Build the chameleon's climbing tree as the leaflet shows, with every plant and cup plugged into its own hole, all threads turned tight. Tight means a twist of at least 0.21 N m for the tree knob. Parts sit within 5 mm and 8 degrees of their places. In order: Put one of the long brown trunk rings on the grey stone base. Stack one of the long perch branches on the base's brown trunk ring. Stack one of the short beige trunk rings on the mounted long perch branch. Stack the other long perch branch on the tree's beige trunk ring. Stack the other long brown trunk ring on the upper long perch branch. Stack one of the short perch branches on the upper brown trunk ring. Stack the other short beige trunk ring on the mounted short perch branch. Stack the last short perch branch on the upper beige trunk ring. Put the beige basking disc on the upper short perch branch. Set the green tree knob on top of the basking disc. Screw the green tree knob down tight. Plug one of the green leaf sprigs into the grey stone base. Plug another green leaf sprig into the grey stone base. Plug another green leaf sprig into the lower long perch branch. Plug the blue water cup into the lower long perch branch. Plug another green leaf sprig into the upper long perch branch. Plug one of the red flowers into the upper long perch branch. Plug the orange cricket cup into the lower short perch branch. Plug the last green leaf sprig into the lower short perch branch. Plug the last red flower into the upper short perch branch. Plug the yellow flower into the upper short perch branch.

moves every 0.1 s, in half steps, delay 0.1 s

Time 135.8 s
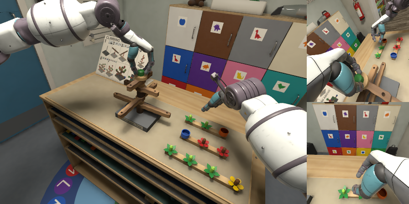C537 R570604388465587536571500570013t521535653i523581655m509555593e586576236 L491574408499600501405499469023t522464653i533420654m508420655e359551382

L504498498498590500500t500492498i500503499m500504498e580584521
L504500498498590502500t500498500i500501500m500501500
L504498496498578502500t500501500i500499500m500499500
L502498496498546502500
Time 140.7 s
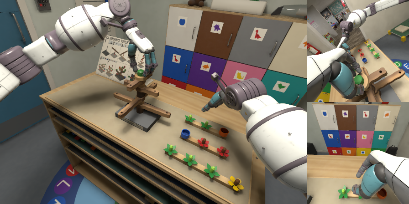C537 R570604387465587536571500570013t521535653i523581655m509555593e586576236 L492573408500600500414500550037t521471653i534414655m509414655e379566385

hold
hold
hold
L500500500502504500500
L500500500502502500500
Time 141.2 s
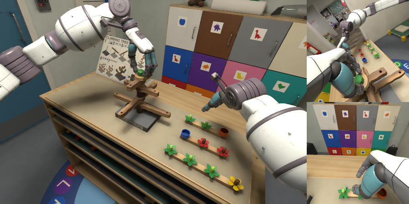C537 R570604387465587536571500570013t521535653i523581655m509555593e586576236 L492574408500600500414500550036t521470653i534414655m509414655e379566385

L500500500500476500500
L500500500500442500500
L496500500500418500500
L496498500500408500500e428476494
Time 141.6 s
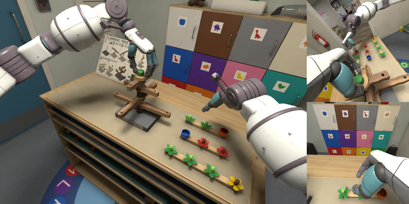C537 R570604388465587536571500570013t521535653i523581655m509555593e586576236 L492574408499600500404499527036t521470653i534414655m508414655e374566385

L498498500500404498500
L502498500502406498500
L502498498502406498500e475452489
L500500498502406498500
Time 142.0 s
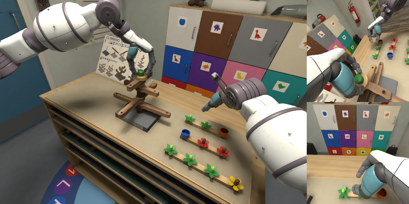C537 R570604387465587536571500570013t521535653i523581655m509555593e586577236 L491574408499600500408499461036t521470653i534414655m508414655e363560384

L498498500502404500500
L500502500500402500500e541450492
L504500500502398500500
L502500500502398502500
